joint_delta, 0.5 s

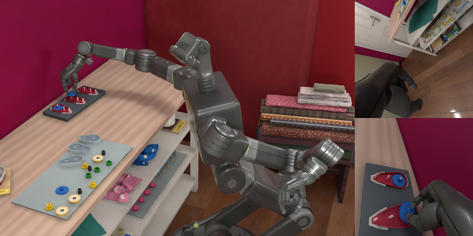R joints 98 61 -78 40 106 -68 -42, 599 -581 891, 0 1 -100, 95 31 0, 2, tips 15 35 124, 16 61 125, 6 44 66, -10 41 59, -22 41 54. L joints -51 -6 130 117 118 -110 -85, -121 463 922, 11 40 -91, -97 26 0, 12, tips 15 -27 124, 16 -65 126, 7 -44 74, -10 -40 66, -21 -39 59. Torso joints 182. Base. Camera 401 1533 1941, -13 -85 -51, -99 16 -1

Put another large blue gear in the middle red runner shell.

R502496498495493503503498t501506498i501495498m500500500r500499501l501500500 Lt500500500i500500500m500500499r500500500l501500499 B500500500
